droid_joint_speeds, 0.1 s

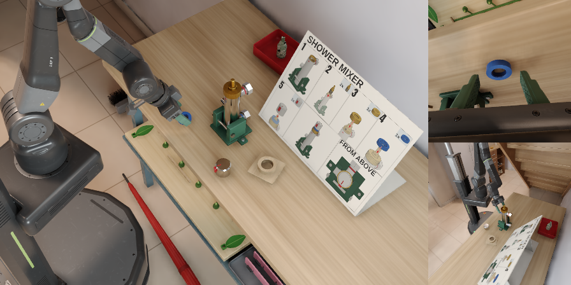R joints 29 28 121 2 2 -2, 388 -255 32, 43 -23 -87, 48 88 0, 62. Torso joints 401. Camera -406 -968 1368, 47 35 -81, 60 -80 0

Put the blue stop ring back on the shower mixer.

[0.00, 0.15, -0.05, 0.02, -0.10, -0.02, 0.44, 0.000]
